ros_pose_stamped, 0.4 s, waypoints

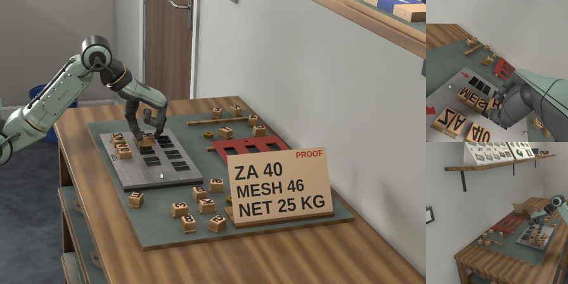R 498 -135 84, 3 -1 -100, 97 -23 3, 13, tips 20 34 148, 20 78 150, 8 54 76, -14 52 68. Base. Camera -223 -1646 819, 47 78 -41, 87 -50 5
pose: {position: {x: 0.4981, y: -0.1353, z: 0.0843}, orientation: {x: 0.783, y: 0.621, z: 0.008, w: 0.013}}
gripper: {position: 0.0126}
thumb: {thumb_x: 0.0198, thumb_y: 0.0344, thumb_z: 0.1483}
index: {index_x: 0.0204, index_y: 0.0783, index_z: 0.1499}
middle: {middle_x: 0.0083, middle_y: 0.0538, middle_z: 0.0758}
ring: {ring_x: -0.0135, ring_y: 0.0522, ring_z: 0.0676}
base: {forward: 0.0000, left: 0.0000, turn_left: 0.000}

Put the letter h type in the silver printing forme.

pose: {position: {x: 0.4979, y: -0.1339, z: 0.0719}, orientation: {x: 0.786, y: 0.618, z: 0.012, w: 0.012}}
gripper: {position: 0.0000}
thumb: {thumb_x: 0.0213, thumb_y: 0.0497, thumb_z: 0.1441}
index: {index_x: 0.0229, index_y: 0.0637, index_z: 0.1457}
middle: {middle_x: 0.0083, middle_y: 0.0536, middle_z: 0.0762}
ring: {ring_x: -0.0135, ring_y: 0.0523, ring_z: 0.0676}
